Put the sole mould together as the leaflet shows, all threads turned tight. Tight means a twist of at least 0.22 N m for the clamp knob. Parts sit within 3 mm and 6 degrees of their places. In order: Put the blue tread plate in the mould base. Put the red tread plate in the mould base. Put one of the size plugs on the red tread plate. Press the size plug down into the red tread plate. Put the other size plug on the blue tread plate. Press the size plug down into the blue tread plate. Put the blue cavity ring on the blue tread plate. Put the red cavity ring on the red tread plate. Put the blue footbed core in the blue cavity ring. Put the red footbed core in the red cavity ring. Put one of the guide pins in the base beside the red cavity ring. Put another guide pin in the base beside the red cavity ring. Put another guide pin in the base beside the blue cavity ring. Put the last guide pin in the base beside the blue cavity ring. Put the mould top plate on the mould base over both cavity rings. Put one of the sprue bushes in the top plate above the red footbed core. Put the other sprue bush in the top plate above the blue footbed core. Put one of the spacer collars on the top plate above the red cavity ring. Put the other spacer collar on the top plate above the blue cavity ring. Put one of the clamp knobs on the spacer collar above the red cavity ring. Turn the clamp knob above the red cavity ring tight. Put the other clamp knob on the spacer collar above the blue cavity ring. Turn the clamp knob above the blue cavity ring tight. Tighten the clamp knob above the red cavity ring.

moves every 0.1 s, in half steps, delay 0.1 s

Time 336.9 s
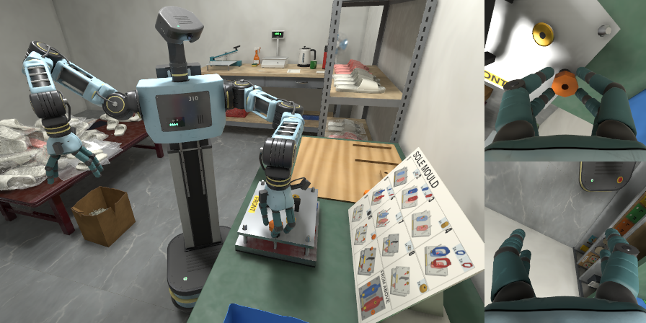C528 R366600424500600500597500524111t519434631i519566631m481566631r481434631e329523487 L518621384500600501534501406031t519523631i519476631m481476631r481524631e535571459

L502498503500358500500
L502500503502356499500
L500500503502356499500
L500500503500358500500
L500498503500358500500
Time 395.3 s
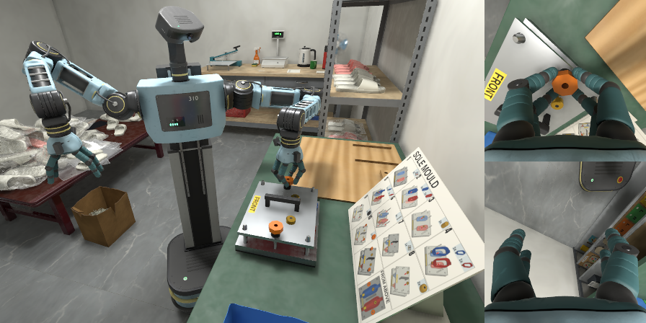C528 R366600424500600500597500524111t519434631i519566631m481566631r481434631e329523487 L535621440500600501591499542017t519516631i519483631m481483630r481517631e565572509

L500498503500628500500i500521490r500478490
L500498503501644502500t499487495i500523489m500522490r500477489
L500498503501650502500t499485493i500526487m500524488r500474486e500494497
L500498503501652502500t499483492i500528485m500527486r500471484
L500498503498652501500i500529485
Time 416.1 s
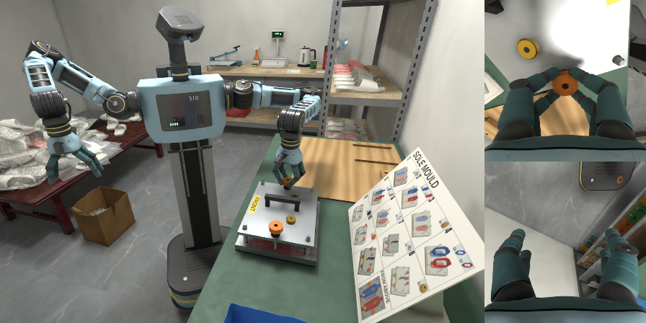C528 R367599424500600500597500524111t519434631i519566631m481566631r481434631e329523487 L535622440500600500421500561013t519514630i519484631m481486630r481515631e565571510

L498496501500516500500i502531483m502526486r502468482
L498496501500518500500i502531482m502526485r502468482
L498496501500524500500i502531482m502526485r502468482
L498498501500534500500i502531482m502526485r502468482
L498496501500540500500i502531482m502526485r502468481
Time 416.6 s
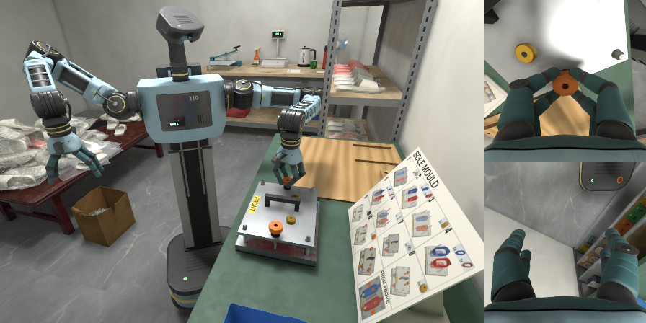C528 R367599424500600500597500524111t519434631i519566631m481566631r481434631e329523487 L535622440500600501428499569013t519514630i519485631m481486630r481515631e565571510

L498496501500544500500i502531482m502526485r502468481
L498496501500544500500i502531482m502526485r502468481
L498496501499544498500i502531482m503526485r502468481
L498496501499544498500i502531482m503526485r502468481
L498496501500544500500i503531482m503526485r503468481
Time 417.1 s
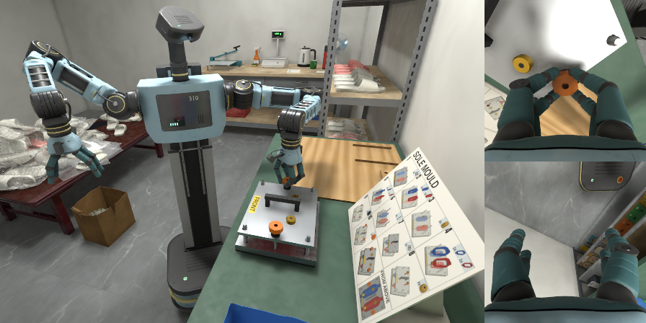C528 R367599424500600500597500524111t519434631i519566631m481566631r481434631e329523487 L535622440500600501450499586013t519514630i519484631m481486630r481515631e565572510

L498496501500536500500i503531483m503526486r503468482
L498496501500528500500i503531483m503526486r503468482
L498496501500522500500i503531483m503526486r503468482
L498498501500498500500i503531482m503525485r503468481
Li503531482m503525485r503467481
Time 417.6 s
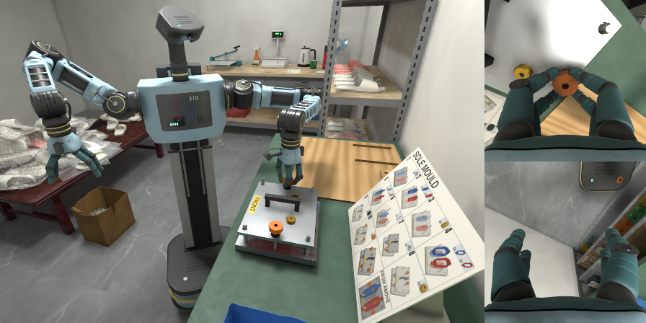C528 R367599424500600500597500524111t519434631i519566631m481566631r481434631e329523487 L535622440500600501469499595013t519513630i519484631m481487630r481516631e565572510

Li503532482m503525486r503467481
Li503531482m503525486r503468481
Li503531482m503525486r503468481
Li503531482m503525485r503468481
L498498501500508500500i503531482m503525485r503468481
L498498501500514500500i503531482m503525485r503468481
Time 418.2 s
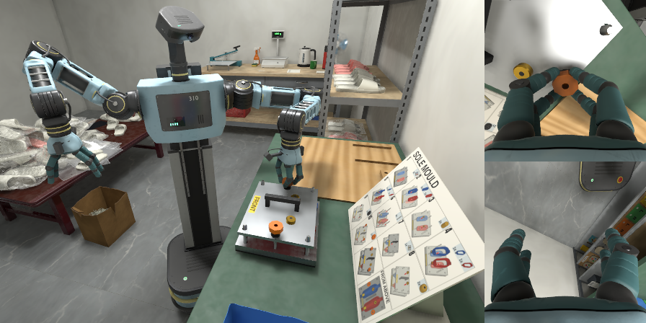C528 R367599424500600500597500524111t519434631i519566631m481566631r481434631e329523487 L535622440500600501466499594013t519514630i519484631m481486630r481516631e565572510

L498498501500518500500i503531482m503525485r503468481
L498498501499520498500i503531482m503525486r503468481
Li503531482m503525486r503467481
Li503531482m503525486r503467481
Li503531482m503524486r503466480
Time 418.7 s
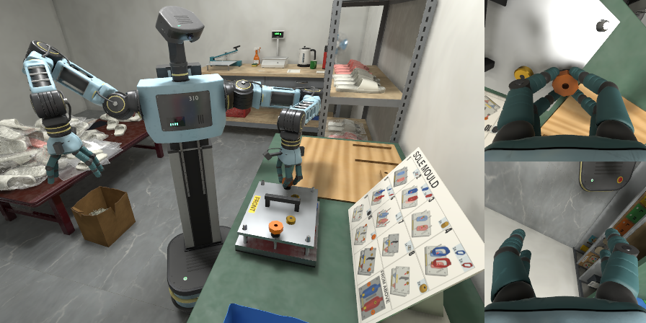C528 R367599424500600500597500524111t519434631i519566631m481566631r481434631e329523487 L535622440500600501474499596013t520513630i519484631m481487629r481516631e565572510

L498498501500506500500t499483491i500531483m500525486r500468482
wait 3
L497496502t499487494i500528486m500522489r500471485
Lt499497498i500514494m500509496r500485493
L497494502t499508501i500498499m500494501r500502499
L497490502t499512502i500492501m500488502r500509500
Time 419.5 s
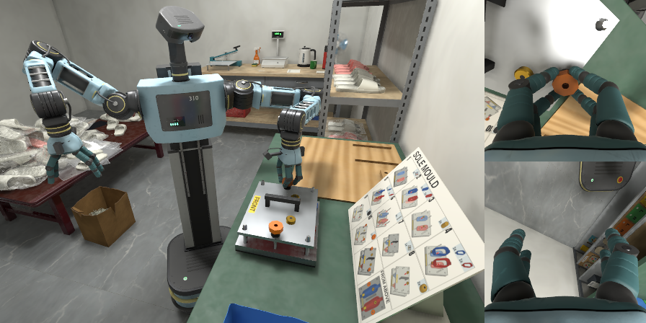C528 R367599424500600500597500524111t519434631i519566631m481566631r481434631e329523487 L535622440500600501475499597014t521514629i519483631m481487630r481517631e565572510

L497470502t499513502i500491501m500487502r500509500
L497448500500498500500t498510501i500491500m500487501r500508500
L499432486500478500500t499503500i500496500m500494500r500503500
L502428466500456500500t499499500i500499500m500499500
L501446449500432500500i500501500m500502500r500499500
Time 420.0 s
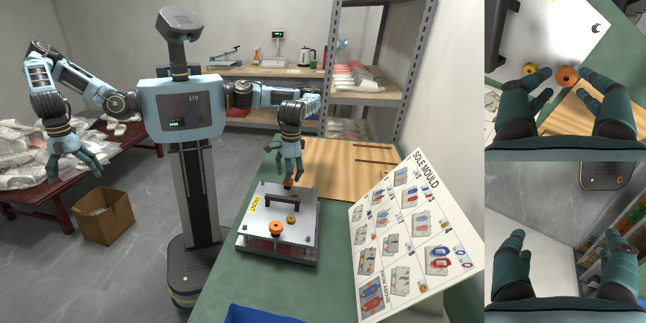C528 R366599424500600500597500524111t519434631i519566631m481566631r481434631e329523487 L535614439500600500471500596037t519527631i519474631m481473631r481526631e565571509

L501468436500416500500
L501486432499408498500
L499496430499404498500
L498498431499404498500
L495498431499404498500
